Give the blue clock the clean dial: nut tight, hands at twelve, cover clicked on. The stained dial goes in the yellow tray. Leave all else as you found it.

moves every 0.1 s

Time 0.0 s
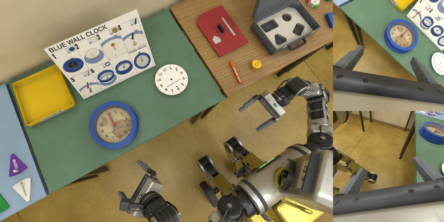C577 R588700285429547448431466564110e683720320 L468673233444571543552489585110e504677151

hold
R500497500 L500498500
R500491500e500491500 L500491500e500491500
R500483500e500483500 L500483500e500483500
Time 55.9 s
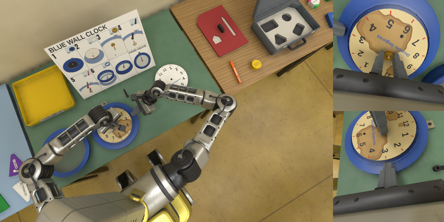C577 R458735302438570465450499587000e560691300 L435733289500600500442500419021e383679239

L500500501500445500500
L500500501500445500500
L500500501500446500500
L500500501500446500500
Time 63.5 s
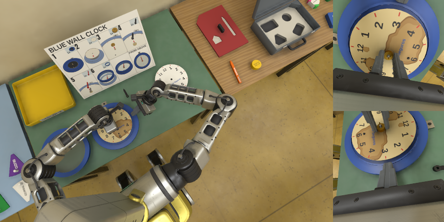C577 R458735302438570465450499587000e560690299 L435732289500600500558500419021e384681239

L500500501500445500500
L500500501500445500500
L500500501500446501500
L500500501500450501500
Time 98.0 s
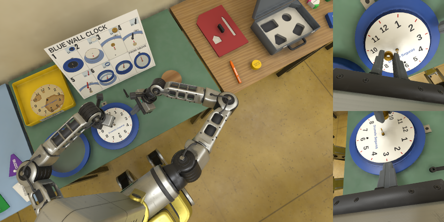C577 R458730303439571464450500587000e561687300 L432725290499600500596501473021e381679238

L523507496500494499500
L508507499
L501504500
hold
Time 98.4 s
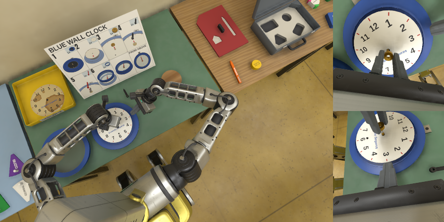C577 R458730302439571464450500587000e561687300 L436727289500600500597500476021e384680240

L499500500
hold
R500501499 L500501500
R500506499 L500505500
R500510498500499500500 L499509500
R500511499 L499510500
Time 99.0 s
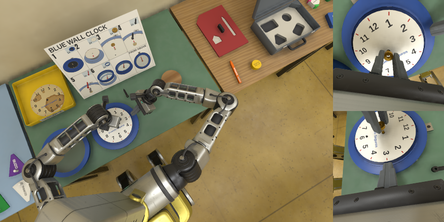C577 R458732302439571464449500586000e560688300 L436729289500600500597500476021e384682239

R500509500 L499509500
R500508500e499498501 L500508500
R500507500 L500507500
R501506500
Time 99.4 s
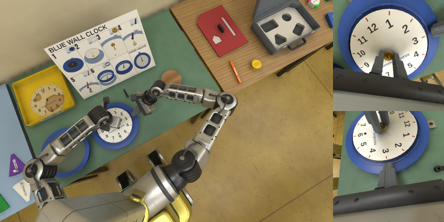C577 R458735302438570464449500586000e560687300 L435733289500600501597500476021e384683239

hold
hold
R501507499 L500501500500523500500
L500501500500546500500
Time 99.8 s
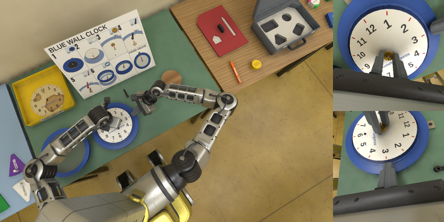C577 R458735302438570464449499586000e560687300 L435733289500600501593500463021e384683239

R501507500500500498500 L500501500500554501500
L499501500500555501500
L499501500499555500500
L499501500499554500500
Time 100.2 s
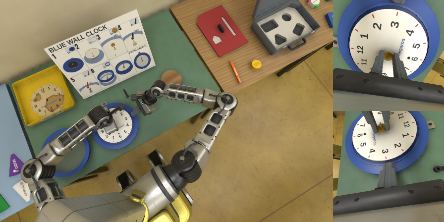C577 R458735302438570464449499586000e560687300 L436733289500600501535500406021e383681239

L499501501500554501500
L499501501500555501500
L499501501500555501500
L499501501500554500500
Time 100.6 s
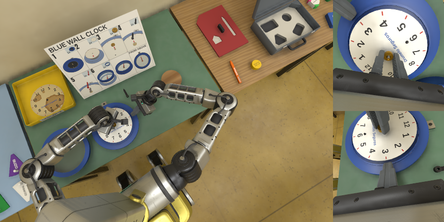C577 R458735302438570464449499586000e560687300 L436733289500600501454500411021e383679239

L499501501500554500500
L499501501500554501500
L499501501500554501500
L499502501500555500500
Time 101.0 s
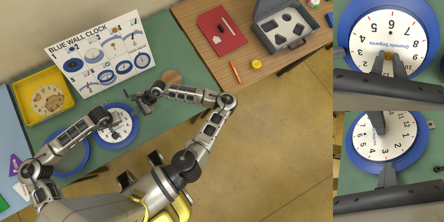C577 R458735302438570464449499586000e560687300 L435733289500600501407500464021e383678239

L500502501500555501500
L500502501500550501500
L500501501500531500500
L500501501500511500500
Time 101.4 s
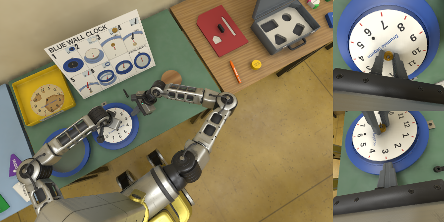C577 R458735302438570464449499586000e560687300 L435733289500600501408500538021e383677239

hold
hold
L500501501500500500510
L500501501500500500509
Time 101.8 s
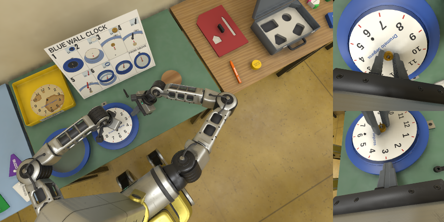C577 R458735302438570464449499586000e560687300 L435733289500600501409500542031e383677239

L500501501
hold
L500501501500496500500e500503500
L500501501500477500500e501506500
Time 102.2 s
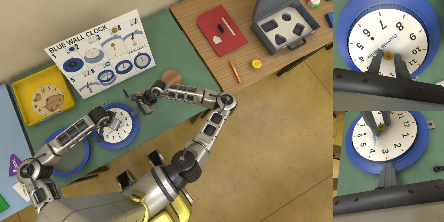C577 R458735302438570464449499586000e560688300 L435733289500600501409500541030e383677239

L500500500500456500500
L500500500500447500500
L500501500500446500500
L500500501500446500500
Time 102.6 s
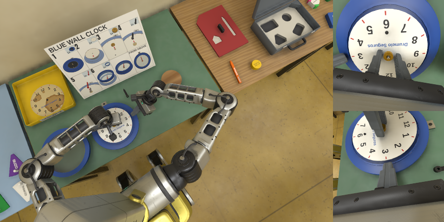C577 R458735302438570464449499586000e560687300 L435733289499600501405500468030e383679239

L500500501500446499500
L500500501500446499500
L500500500500445500500
L500501500500445500500
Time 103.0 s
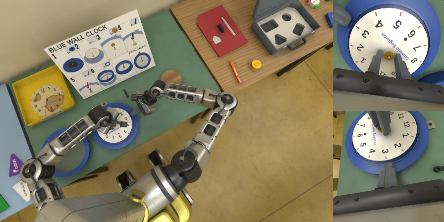C577 R458735302438570464449499586000e560687300 L435733289500600500460500408030e383680239

L500501500500446500500
L500500501500446500500
L500500501500446500500
L500501500500446500500
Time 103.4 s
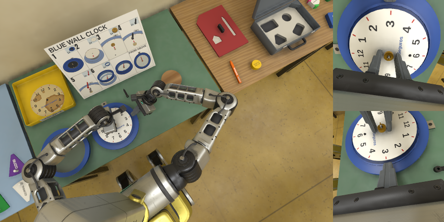C577 R458735302438570464449499586000e560687300 L435733289500600500531500405030e384682239

L500501500500446500500
L500500500500445500500
L500500501500445500500
L500500501500446500500
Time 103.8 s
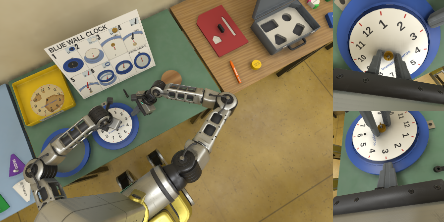C577 R458735302438570464449499586000e560687300 L435733289500600500595500469030e384683239

L500500501500446500500
L500501500501446500500
L500501500500446500500
L500500500500445500500
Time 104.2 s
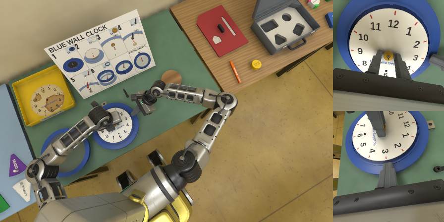C577 R458735302438570464449499586000e560687300 L435733289500600500587500549030e384686239

L500500501500445500500
L500501501500446500500
L500501501500446500500
L500500500500446500500
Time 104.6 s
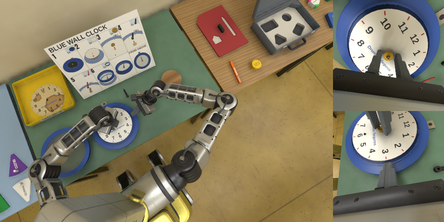C577 R458735302438570464449499586000e560687300 L436733289500600501522500598030e385688239

L500500500500449500500e502510499
L500501500500469500500
L499501501500490500500
L499500501
